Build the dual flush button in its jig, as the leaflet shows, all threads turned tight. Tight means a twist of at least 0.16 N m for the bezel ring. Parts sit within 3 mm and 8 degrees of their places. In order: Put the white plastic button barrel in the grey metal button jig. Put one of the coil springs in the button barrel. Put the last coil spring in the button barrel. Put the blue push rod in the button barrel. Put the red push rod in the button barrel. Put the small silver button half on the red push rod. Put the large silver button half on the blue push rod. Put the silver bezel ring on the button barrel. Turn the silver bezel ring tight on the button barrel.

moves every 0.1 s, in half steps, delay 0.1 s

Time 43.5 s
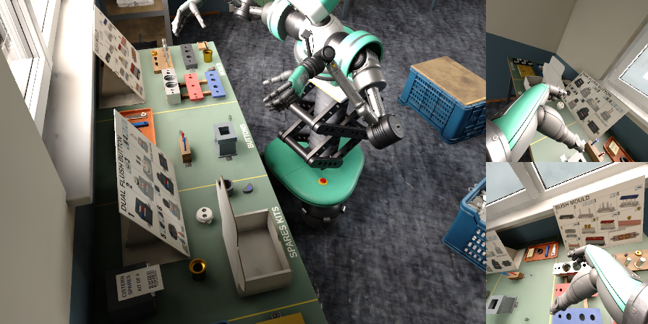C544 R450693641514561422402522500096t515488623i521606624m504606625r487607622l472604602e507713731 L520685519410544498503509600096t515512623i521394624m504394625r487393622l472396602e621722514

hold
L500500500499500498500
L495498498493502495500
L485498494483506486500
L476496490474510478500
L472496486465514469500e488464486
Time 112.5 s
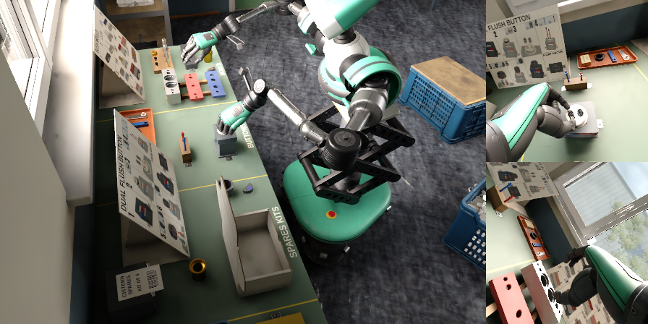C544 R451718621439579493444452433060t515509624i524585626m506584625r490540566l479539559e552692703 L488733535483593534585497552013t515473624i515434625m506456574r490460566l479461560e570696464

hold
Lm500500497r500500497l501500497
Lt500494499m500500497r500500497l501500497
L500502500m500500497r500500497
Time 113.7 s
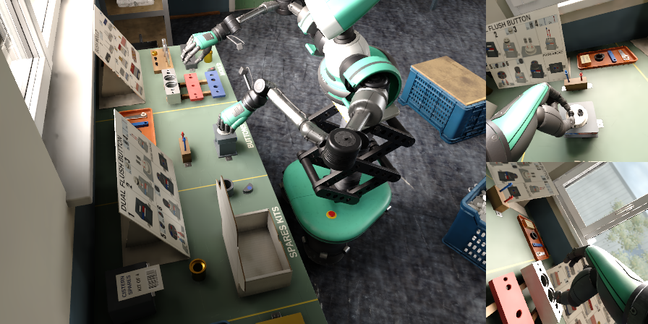C544 R451718621439579493444452433060t515509624i524585626m506584625r490540566l479539559e552692703 L488733535483593534585497552006t515468624i515437625m506455564r490459558l479459552e570696464

hold
L500500500
hold
hold
L500498500
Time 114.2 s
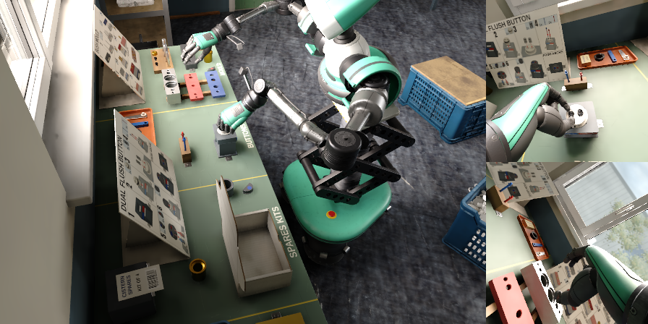C544 R451718621439579493444452433060t515509624i524585626m506584625r490540566l479539559e552692703 L488733535483593534585496552006t515468624i515437624m506455564r490458558l478458552e570696464

L500496500
L500492500
L500492500t500499500i500501501m500500501
L498490501i500499501m500501502r500500501l500501501
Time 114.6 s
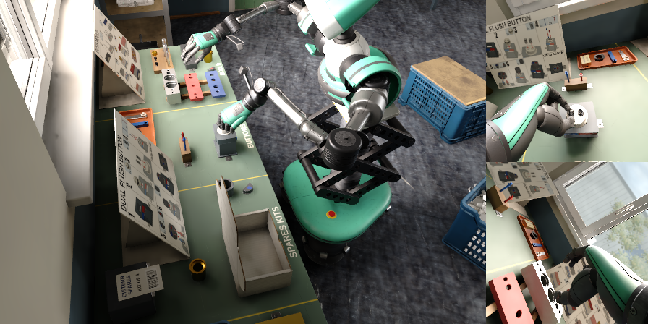C544 R451718621439579493444452433060t515509624i524585626m506584625r490540566l479539559e552692703 L488732535483593534585496552003t515465623i516440624m506455564r490458558l478458552e570695464

L500488500m500501503r500500502l500501502
Lt500499500i500501500
Lt500501501i500499501m500500508r500501507l501502506
Lt500498501i500502501
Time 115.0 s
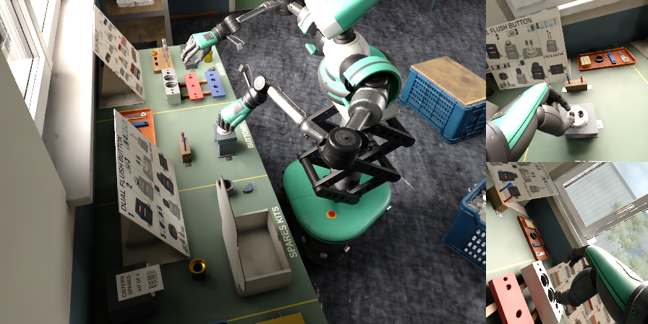C544 R451718621439579493444452433060t515509624i524585626m506584625r490540566l479539559e552692703 L488731535483593534585496552003t515465623i516438625m506456567r490459560l478460554e570695464

Li500503501m500500506r500501505
Lt500496500i500505500
Lt500496500i501506500
Lt500496500i501507500
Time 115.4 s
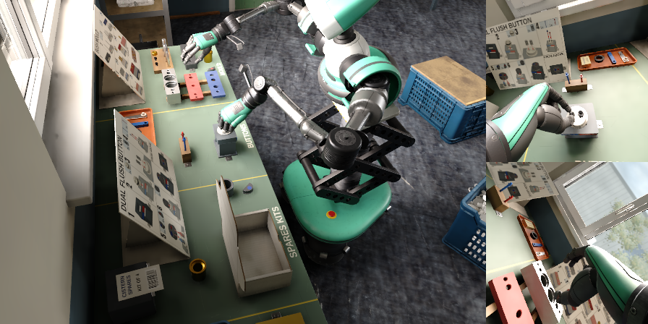C544 R451718621439579493444452433060t515509624i524585626m506584625r490540566l479539559e552692703 L488731535483593534585496552000t515462624i516443626m506457574r490460566l479461559e570695464

Lt500496500i501506499
Lt500496500i500505499
L500498500
L500492500t500502501i500497501
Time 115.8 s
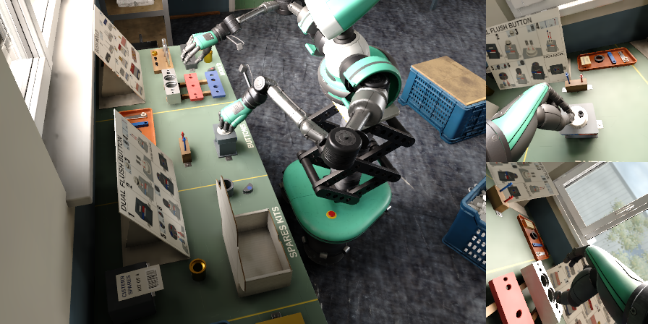C544 R451718621439579493444452433060t515509624i524585626m506584625r490540566l479539559e552692703 L488731535483593534585496552000t515460625i516447626m506457574r490460566l479461559e570695464

L502482499t500511501i499489501
L503468498t500516500i499483500
L506458494t500515499i498483500
L509456491i499491499
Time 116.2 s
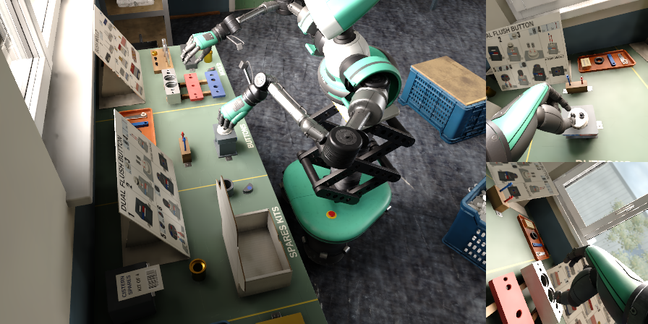C544 R451718621439579493444452433060t515509624i524585626m506584625r490540566l479539559e552692703 L488726535483593534585496552010t515471625i516435627m506457574r490460566l479461559e570694464

L508462489
L505478493
hold
hold
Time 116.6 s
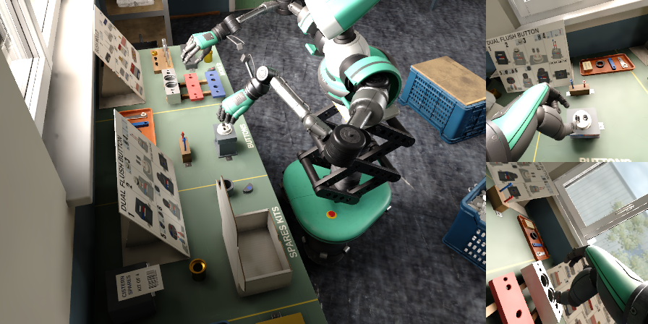C544 R451718621439579493444452433060t515509624i524585626m506584625r490540566l479539559e552692703 L489720533483593534585496552019t515477624i515429626m506457574r490460566l479461559e571691464

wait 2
Lt500502500i500498500
Lt500509501i500489501
Lt500521502i500479501
Lt500527500i500471498
Lt500525497i500478497
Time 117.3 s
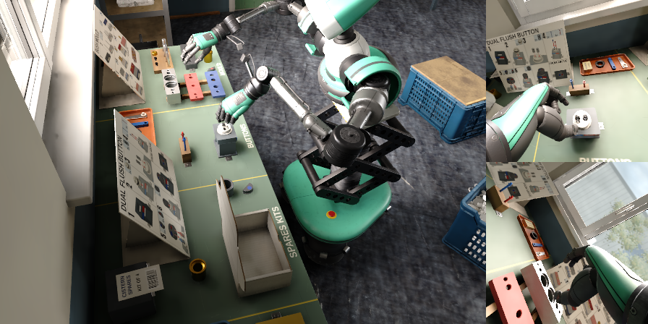C544 R451718621439579493444452433060t515509624i524585626m506584625r490540566l479539559e552692703 L489720533483593534585496552042t515492626i515413627m506457574r490460566l479461559e571691464

Lt500515497i500486497
Lt500508498
hold
hold
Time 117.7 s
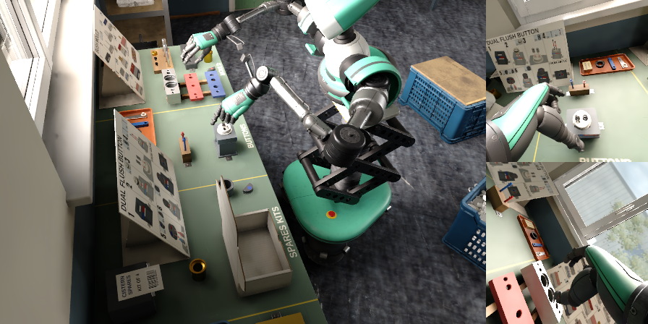C544 R451718621439579493444452433060t515509624i524585626m506584625r490540566l479539559e552692703 L489720533483593534585496552072t515512623i515394623m506457574r490460566l479461559e571691464

L500508500495506498500t500495501i500505502
L500516500492512498500t500489501i500511502
L498520501489516497500t500488501i500511501
L500520500489516497500t500489499i500512498
L500520500487516498500t500490494i500511491
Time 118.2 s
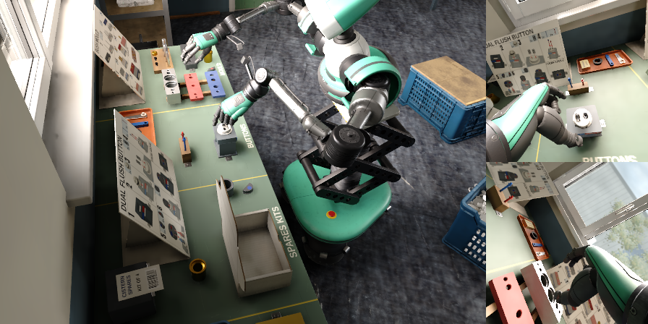C544 R451718621439579493444452433060t515509624i524585626m506584625r490540566l479539559e552692703 L489723533487594530589498546057t515502624i515404626m506457574r490460566l479461559e571692464

L498520501487514498500t500488486i501513484
L499520503489514497500t501489484i501511485
L499520503489516497500t501491488i501510491
L500522500489516497500t501489494i501510497e497496502
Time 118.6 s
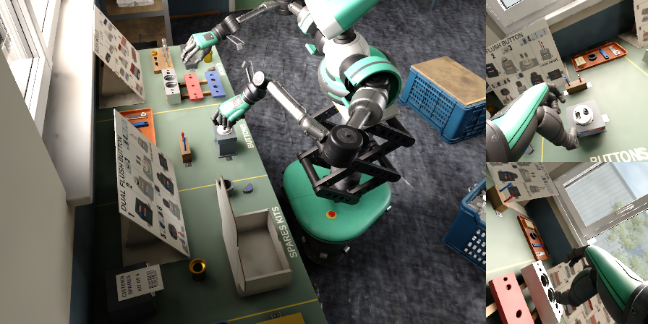C544 R451718621439579493444452433060t515509624i524585626m506584625r490540566l479539559e552692703 L489728533492597523594499535031t516486610i516423609m506457574r490460566l479461559e570693464

L500520500489514497500t500497498i500501499
L500510500492508498500t500491497i501507497m500500497r500500498l500499498
L499502503t500498500i500502500m500499500r500500501l500500501
Lm500500501r500500501l500500501
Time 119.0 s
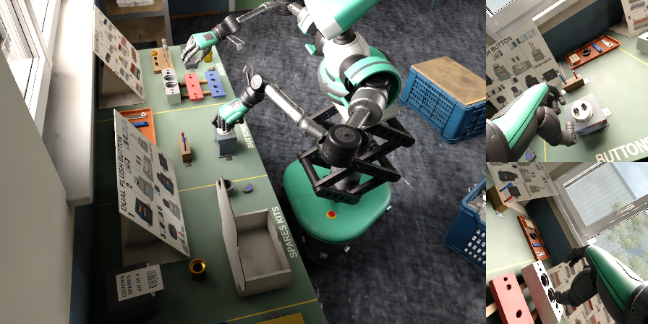C544 R451718621439579493444452433060t515509624i524585626m506584625r490540566l479539559e552693703 L489731533496599517596500528018t516477605i517430606m506456573r490460565l479461558e569692465

Lt501499501
Lt501495499i501505499m500500499r500500499l500500499
Lt500499500i500501500m500500499r501500500l501500500
Li500499500m500500501r501500500
